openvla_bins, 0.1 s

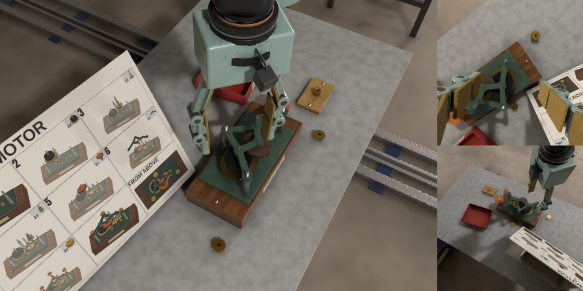R 31 -21 787, 0 59 81, -96 22 -16, 104. Camera 834, 0 -58 -81

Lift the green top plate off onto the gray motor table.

130 124 133 128 136 139 150
